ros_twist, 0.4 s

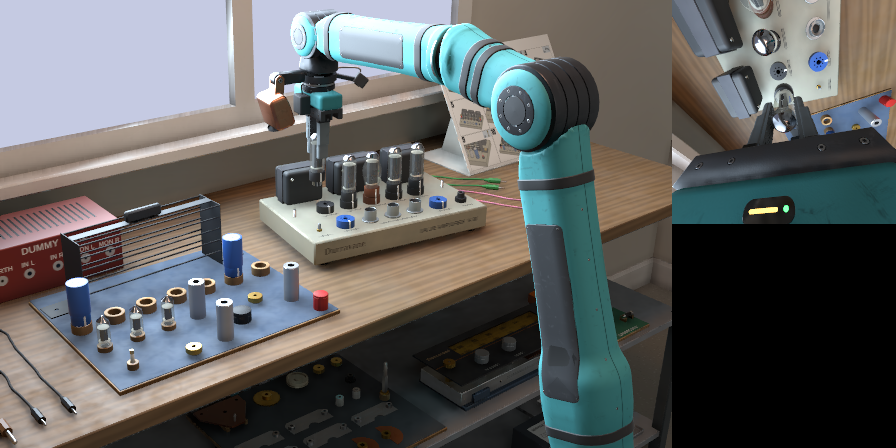R 759 -170 190, 0 1 -100, -93 35 0, 28. Camera -352 1100 762, 59 -70 -40, -76 -64 1

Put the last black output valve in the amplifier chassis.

twist: {linear: {x: -0.001, y: -0.023, z: -0.059}, angular: {x: 0.00, y: 0.00, z: 0.00}}
gripper: {position: 0.000}
